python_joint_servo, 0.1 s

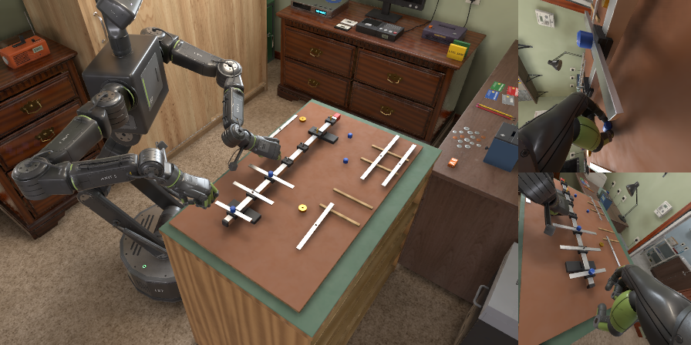R joints 88 107 -85 124 90 -55 4, 351 -420 1013, 0 0 -100, 97 26 0, 15, tips 18 26 107, 17 68 107, 6 43 74, -10 40 66, -21 39 60. L joints 75 -9 -101 70 29 -96 56, 531 -45 884, 16 62 -76, -97 25 0, 5, tips 15 -33 124, 16 -60 126, 7 -45 63, -10 -42 56, -22 -42 51. Torso joints 436. Base. Camera 646 -1194 1926, -11 71 -70, 99 12 -3
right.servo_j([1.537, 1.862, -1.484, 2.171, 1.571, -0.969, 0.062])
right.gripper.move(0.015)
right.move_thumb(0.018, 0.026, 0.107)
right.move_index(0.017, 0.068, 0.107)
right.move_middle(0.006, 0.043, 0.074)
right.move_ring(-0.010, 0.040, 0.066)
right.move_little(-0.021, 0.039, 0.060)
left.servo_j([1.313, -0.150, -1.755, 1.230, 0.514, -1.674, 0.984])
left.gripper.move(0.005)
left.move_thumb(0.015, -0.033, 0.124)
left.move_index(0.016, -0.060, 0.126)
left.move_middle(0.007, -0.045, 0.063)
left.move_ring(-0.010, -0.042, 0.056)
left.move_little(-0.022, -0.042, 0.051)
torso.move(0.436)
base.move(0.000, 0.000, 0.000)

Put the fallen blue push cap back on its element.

right.servo_j([1.538, 1.861, -1.481, 2.172, 1.572, -0.973, 0.063])
right.move_thumb(0.017, 0.025, 0.107)
right.move_ring(-0.010, 0.040, 0.065)
left.servo_j([1.306, -0.133, -1.709, 1.257, 0.492, -1.693, 0.965])
left.gripper.move(0.000)
left.move_thumb(0.016, -0.041, 0.122)
left.move_index(0.017, -0.052, 0.123)
left.move_middle(0.007, -0.045, 0.062)
left.move_ring(-0.010, -0.043, 0.056)
left.move_little(-0.021, -0.042, 0.051)
torso.move(0.435)
